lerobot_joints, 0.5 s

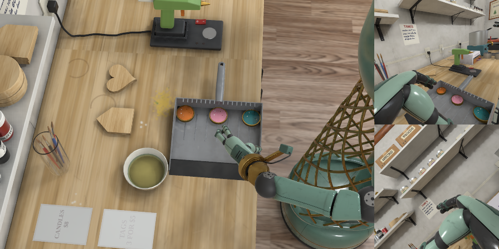R joints 142 56 -24 128 -80 86 74, 380 -227 292, 48 86 16, 85 -50 18, 81, tips 13 -10 103, 18 89 104, 3 90 105. L joints 70 73 95 92 -37 -40 -29, 417 195 158, -13 -63 -76, -90 39 -17, 81, tips 13 11 103, 18 -89 104, 3 -89 106. Torso joints 776. Camera 457 765 1325, 7 -46 -89, -100 -9 -3
{"right_j1.pos": 141.7, "right_j2.pos": 55.6, "right_j3.pos": -24.5, "right_j4.pos": 128.3, "right_j5.pos": -79.8, "right_j6.pos": 86.2, "right_j7.pos": 73.8, "right_grip.pos": 100, "right_thumb_x.pos": 12.6, "right_thumb_y.pos": -10.3, "right_thumb_z.pos": 103.3, "right_index_x.pos": 17.8, "right_index_y.pos": 89.0, "right_index_z.pos": 104.3, "right_middle_x.pos": 3.4, "right_middle_y.pos": 89.6, "right_middle_z.pos": 105.3, "left_j1.pos": 69.9, "left_j2.pos": 73.0, "left_j3.pos": 94.7, "left_j4.pos": 91.7, "left_j5.pos": -37.0, "left_j6.pos": -40.3, "left_j7.pos": -29.1, "left_grip.pos": 100, "left_thumb_x.pos": 12.6, "left_thumb_y.pos": 10.6, "left_thumb_z.pos": 103.2, "left_index_x.pos": 17.9, "left_index_y.pos": -88.6, "left_index_z.pos": 104.4, "left_middle_x.pos": 3.3, "left_middle_y.pos": -89.5, "left_middle_z.pos": 105.6, "t1.pos": 775.8}

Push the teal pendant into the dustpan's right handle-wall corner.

{"done": true}
